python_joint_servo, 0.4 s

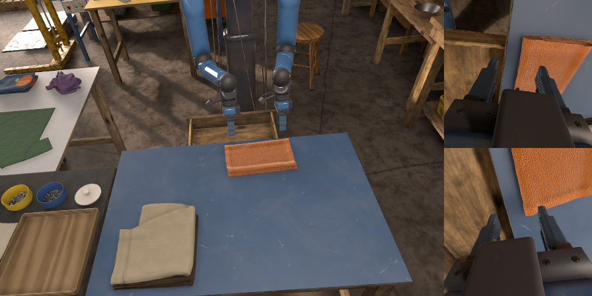R joints -21 0 108 -6 -93 -70, 468 -91 905, 26 0 -96, 96 -1 26, 60. L joints -14 -3 111 -4 -93 103, 463 136 906, 27 0 -96, 96 0 27, 60. Torso joints 760. Base. Camera 1573 -95 1911, -70 -3 -71, 4 100 -8
right.servo_j([-0.366, -0.005, 1.880, -0.098, -1.623, -1.215])
right.gripper.move(0.060)
left.servo_j([-0.243, -0.055, 1.937, -0.063, -1.615, 1.801])
left.gripper.move(0.060)
torso.move(0.760)
base.move(0.000, 0.000, 0.000)

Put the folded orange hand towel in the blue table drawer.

right.servo_j([-0.285, 0.275, 1.534, -0.039, -1.670, -1.284])
left.servo_j([-0.180, 0.225, 1.606, -0.028, -1.685, 1.744])
